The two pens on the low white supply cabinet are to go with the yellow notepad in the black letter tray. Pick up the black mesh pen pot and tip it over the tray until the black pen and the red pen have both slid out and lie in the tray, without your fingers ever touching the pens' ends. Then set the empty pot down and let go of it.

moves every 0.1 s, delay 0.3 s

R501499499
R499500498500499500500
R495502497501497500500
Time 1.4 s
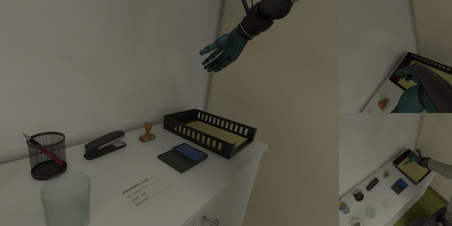C518 R534500408421562505530531590096t515488623i521606624m504606625r487607622l472604602e594402318

R486507494502494501500
R475513490503489501500
R462519486504485501500
R453523482505483501500
R448526480505482501500
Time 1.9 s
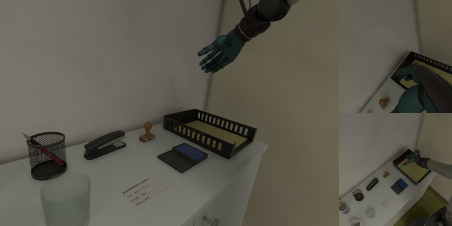C518 R531501406421561502526530592096t515488623i521606624m504606625r487607622l472604602e594403320

R446527479506482502500
R445527479506482502500
R445528478505482501500
R445527479505482501500
R445527479505481501500
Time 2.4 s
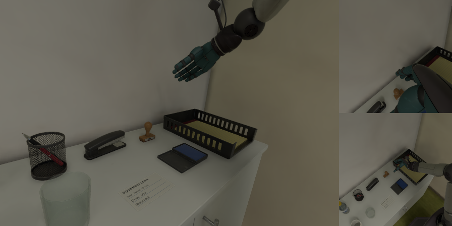C518 R509512398421560486500523597096t515488623i521606624m504606625r487607622l472604602e584409330

R445527479505481502500
R445527478505482502500e470532520
R445527478505482502500
R445527478506482502500
R446528478506482502500
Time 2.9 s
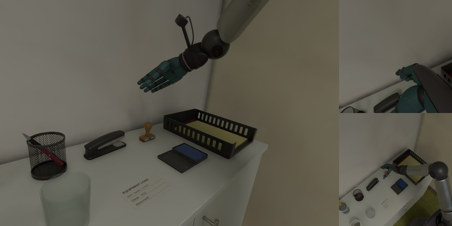C518 R484525389427561468472515595096t515488623i521606624m504606625r487607622l472604602e569420339

R447529477505482501500
R449530476505482501500
R451530475505482501500
R459529476505483502500
R468526477505484502500
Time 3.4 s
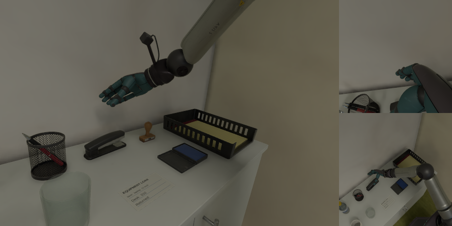C518 R459538379437563454446507584096t515488623i521606624m504606625r487607622l472604602e556436346

R479520482504487501500
R488513488503490501500
R495506494
R499502498
hold
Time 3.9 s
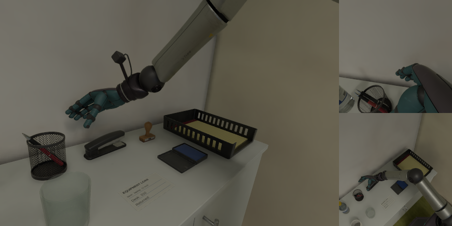C518 R444550369449565444427501568096t515488623i521606624m504606625r487607622l472604602e544454347

hold
hold
hold
R502498500
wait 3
R501499499
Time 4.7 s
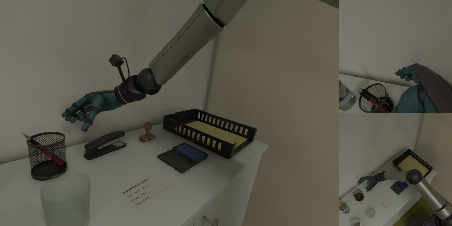C518 R443551368450566443425500566096t515488623i521606624m504606625r487607622l472604602e542456347

R499502496
R495506491
R489514483
R484520477
R482524473
R481525474
R483522478
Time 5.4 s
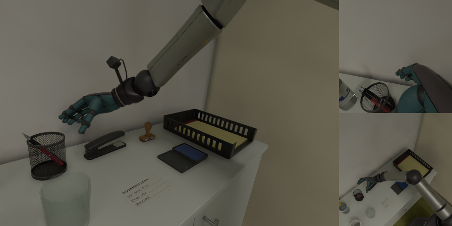C518 R441553365450566443425500566096t515488623i521606624m504606625r487607622l472604602e541458346

R486519482
R491512487
R496507493
R499502497
hold
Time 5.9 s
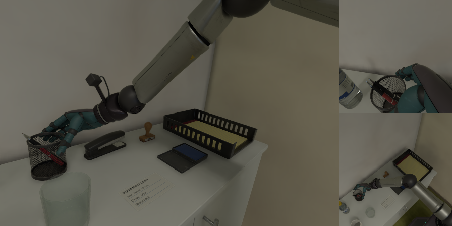C518 R432564355451566443425500566096t515488623i521606624m504606625r487607622l472604602e536467344

hold
Rt500505501i500495501m500495500r500495500l500497502
hold
Ri500493501m500495500r500495500l500497502
Rt500506500i500494500m500495500r500495500l500496502
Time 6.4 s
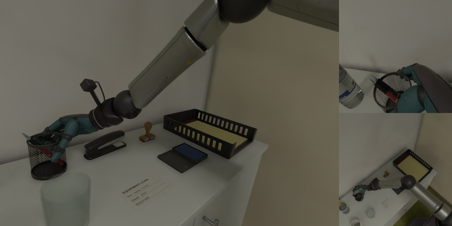C518 R431566353450566443425500566096t515488623i521606624m504606625r487607622l472604602e535470343

Rt500506500i500495500m500495500r500495500
Rt500506500i500496500m500495500r500495500l500497502
Rt500506500i500495500m500495500r500495500
Rt500506500i500495500m500495500r500495500l500498501
Rt500506500i500496500m500495500r500495500l501495502
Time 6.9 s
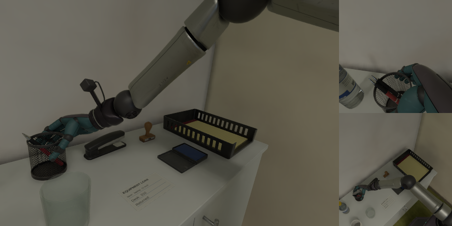C518 R431566353450566443425500566083t515498624i521595625m504598625r488598622l472598605e535470343

Rt500501500i500501500m500495500r500495500l500495502
Rt500506501i500498500m500499500r500495500l500494502
Rt500515501i500493501m500497500
Rt501524499i500488500m500495500
Rt501525499m500494500r500497500
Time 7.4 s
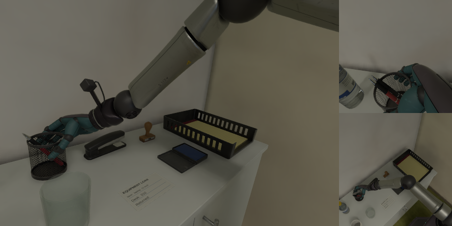C518 R431566353450566443425500566076t515501624i521592625m504593625r488590622l472592608e535470343

hold
Rt500522499m500493500r500496500
Ri500488501
hold
hold
hold
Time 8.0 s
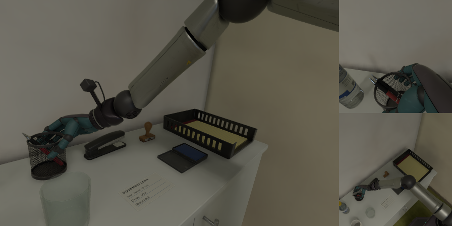C518 R431566353450566443425500566072t516504625i521590625m504593625r487590622l472589609e535470343

R502495500
R502489501
R504475502
R506463504e505469494
R511450508
R517444513
R525444520
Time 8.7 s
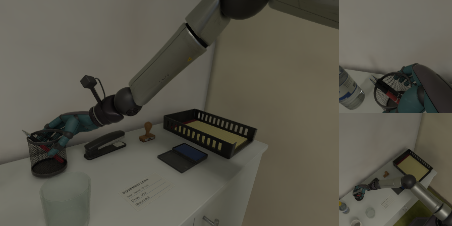C518 R431563353450566443425500566072t515504625i521590626m504593625r487590622l472589609e535467343

R531449526500499500500
R538460532501498499500
R543470537502497498500
R547480540505495496500
R548488541508493493500
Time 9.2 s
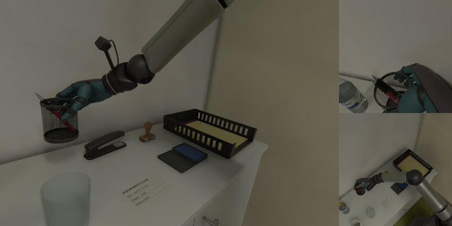C518 R439540360450566443425500566072t515504625i521590626m504593625r487590622l472589609e543447342

R548493542511490491500e509491502
R548496541512489490500e506495502
R548497542512488490500e505499504
R548498541512488490500e506500505
R548497542512488490500
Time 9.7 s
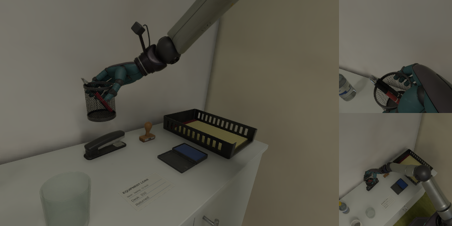C518 R459532377460574446420500560072t515504625i521590626m504593625r487590622l472589609e552438344

R548498541513489490500
R548498541513489490500
R548498540513488490500
R548498541512488490500
R548498541512488490500e505509510
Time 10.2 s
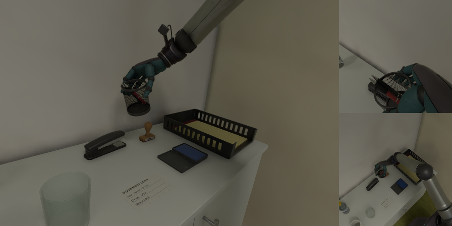C518 R481532396482588456411504545072t515504625i521590626m504593625r487590622l472589609e555437346

R548498540512489490500
R547498539513489490500
R548498540513489490500
R548499540513488490500
R549500540513488489500
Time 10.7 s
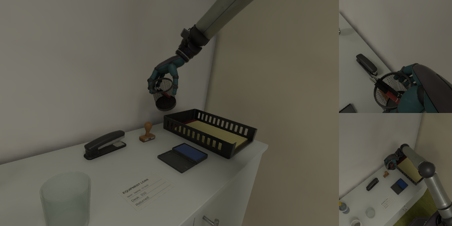C518 R503532414503596472405511529072t515504625i521590626m504593625r487590622l472589609e558440351

R548500539513488489500t499522499i499488500r501496500
R547500539513489490500
R548502539513489490500
R547506539512489490500e509517514
R547511538513488490500e507519514
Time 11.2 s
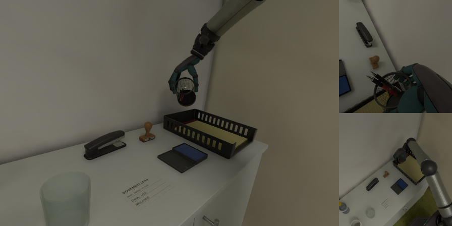C518 R525532433522597493404523515072t515504625i521590626m504593625r487590622l472589609e563443356

R545518536513488490500e508520514
R541523533513488490500
R533526527512489490500
R525526519511490491500
R516520511509493493500
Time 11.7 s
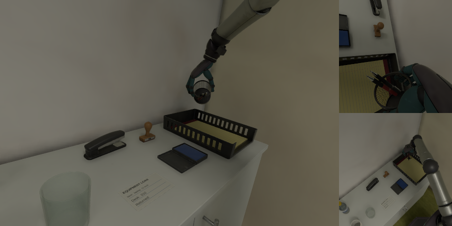C518 R547535451536592516407536504072t515504625i521590626m504593625r488590621l472589609e568450362

R509512505506495496500
R504505502
R502502500502499499500
hold
R500499498
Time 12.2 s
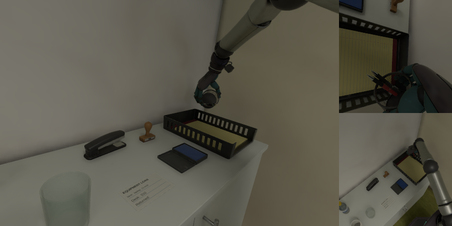C518 R558545460543583535412547498072t515504625i521590625m504593625r488590621l472589609e569455365

hold
hold
R500503497504498498500
R499508496508497497500
R498514493513495495500
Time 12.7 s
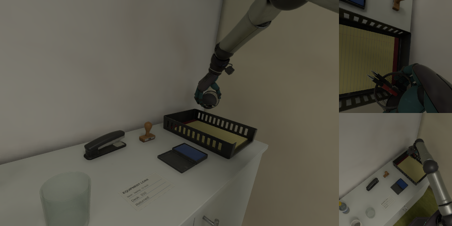C518 R559546461544582536412548498072t515504625i521590625m504593625r488590621l472589609e569455365

R497516492517494494500
R497517490519493492500
R497516490520493492500
R498516489521493493500
R500515490521494493500
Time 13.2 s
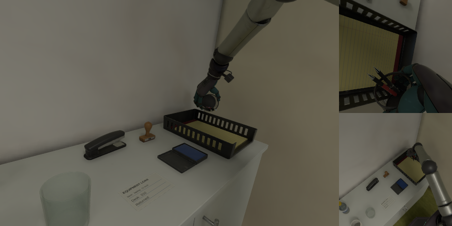C518 R558550460546574549415553500072t515504625i521590625m504593625r488590621l472589609e565452362

R500515490519495494500
R500515491517496495500
R500515492516496496500
R501513493515497496500e506510508
R500509493514497497500e504510507
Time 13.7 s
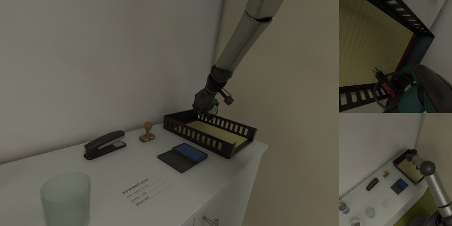C518 R557557457547550573421561510072t515504625i521590625m504593625r488590621l472589609e562448358

R501505493514497497500t501522499e502509505
R501502495513497498500e499509504
R500501499511498498500e497510503
R500499506509499498500
R499500512507499498500
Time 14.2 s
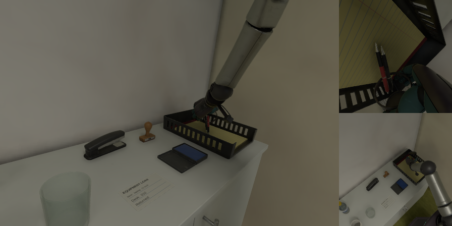C518 R557561454546529584424562520072t515504625i521590625m504593625r488590621l472589609e564452361

R499499518507499499500
R499499521506499500500
R499498521506499500500
R498497520506499499500
R499497516507499499500
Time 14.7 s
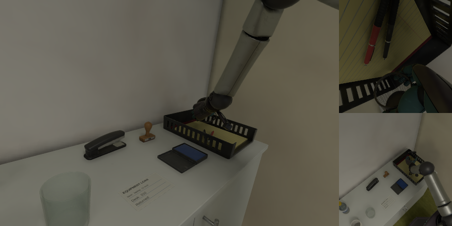C518 R557561457545516588426561526072t516504625i521590625m504593625r488590621l472589609e563457362

R499497511506499499500
R500498505504499500500
hold
hold
hold
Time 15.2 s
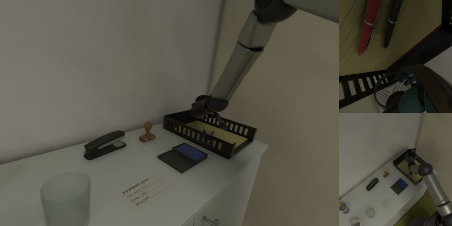C518 R556560466543507590426560531072t516504625i521590625m504593625r488590621l472589609e562463364

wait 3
R500499499
hold
Rt499522498r500496500
hold
hold
R499495498
R497490497499501501500
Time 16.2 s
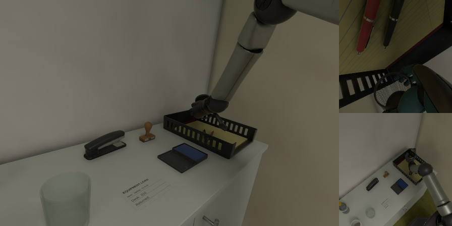C518 R556560466543506590426559532072t515504624i521590625m504593625r488590621l472589609e562464364

R493480493497502503500
R489470489493504506500e500467488
R482461483489506509500
R476458477486507512500
R470461472484508513500
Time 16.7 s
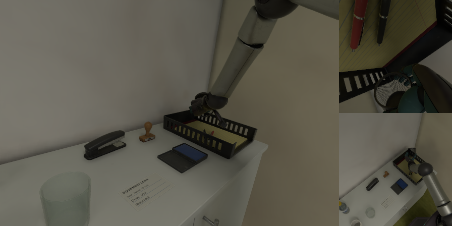C518 R554557465544509589425558531072t515504624i521590625m504593625r488590622l472589609e562461363

R468466469483508513500
R466475468483508513500
R465480469485508513500
R463484468485508513500e438517441
R461486466485508513500e450519448
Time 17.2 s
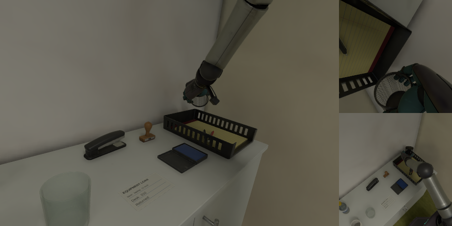C518 R543542454549536579418551528072t515504624i521590625m504593625r488590622l472589609e556443351

R462489464484509513500e467514460
R463494464483509513500e479510471
R462496464483509514500e487505479
R462497464483509514500e492501484
R462497464483509514500e495499488
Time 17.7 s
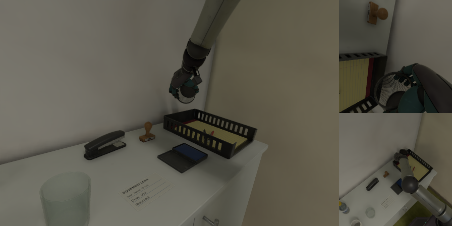C518 R525537439547563561412540527072t515504624i521590625m504593625r488590622l472589609e534446328

R462497464483509514500e497498491
R462498464483509514500e499497493
R461498464483508514500e500497495
R462498464483508514500e500497497
R462497465483508514500e500498498
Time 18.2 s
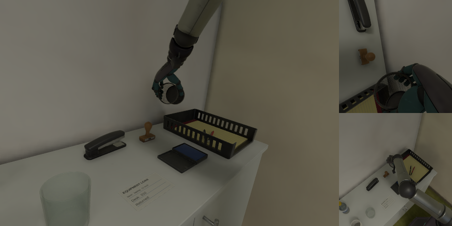C518 R507537422538586536409527530072t515504624i521590625m504593625r488590622l472589609e530446320

R462498465483509514500
R462498464483508514500
R462498464483508514500
R463498464483508514500
R463499465483509514500e500500500
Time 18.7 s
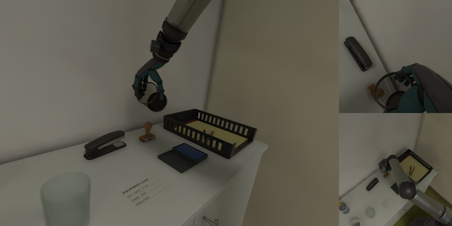C518 R488537405521598508408516537072t515504624i521590625m504593625r487590622l472589609e530444318

R463500465483509514500e499502500
R463500464483508514500e498503500
R463500464483508514500e499503501
R463500464483508514500e499503502
R463501464483508514500e498505503
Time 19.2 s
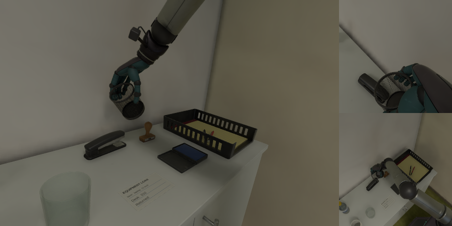C518 R470537389498598481411507546072t515504624i521590625m504593625r487590622l472589609e530443318

R463503464483509514500e497506503
R464506464483509514500e496509503
R465512464483509514500t501522499i500489500e495513505
R466518466483508514500e493520508
R469527469484507513500e491528510
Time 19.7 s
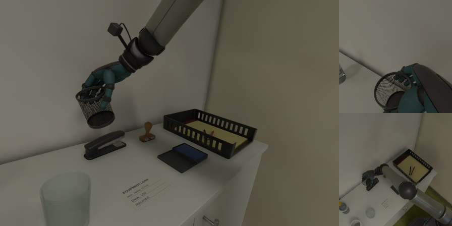C518 R451537372474587459417502555072t515504624i521590625m504593625r487590622l472589609e530444318

R473533473487506511500
R479538478491505508500
R485538484
R490537489498502502500
R494533493
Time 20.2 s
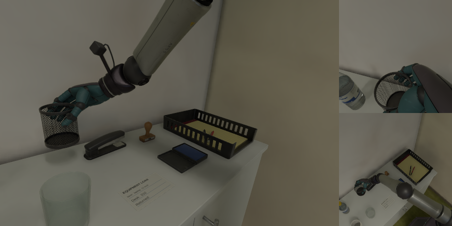C518 R436548357454569444423500564072t515504624i521590625m504593625r487590622l472589609e527453321

R497527496
R499520498
R500513498
R500507498
R501503499
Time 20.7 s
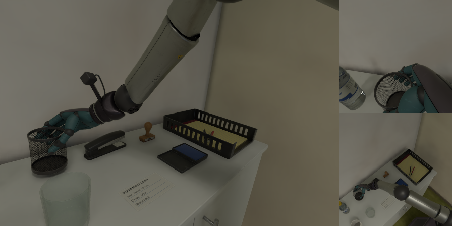C518 R431563353450566443425500566072t515504624i521590625m504593625r487590622l472589609e524467324

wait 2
R501500500t501516500i500492501m500496500r500497500
R501501500t500505500i500498500m500499500r500499500
Rt500499500i500501500m500501500r500501500l500501500
R502500501t499497500i500503500m500504500r500504500l500503499
R503498502t499494500i500505500m500506500r500507500l500505498
